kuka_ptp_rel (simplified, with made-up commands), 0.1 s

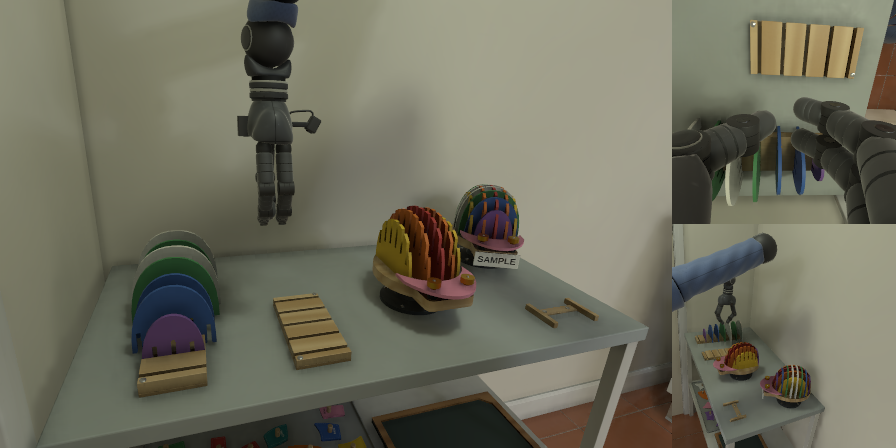R joints 112 16 -118 95 -66 23 19, 777 5 1014, -6 3 -100, -86 50 6, 14, tips 0 -19 176, 15 17 178, -15 18 178. Torso joints 716. Camera 266 432 1216, 62 -72 -32, -75 -66 5

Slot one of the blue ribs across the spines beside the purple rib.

PTP_REL {A1 -1.03, A2 -2.67, A3 0.50, A4 -2.77, A5 -0.20, A6 0.24, A7 0.21}
GRIP(14.0)
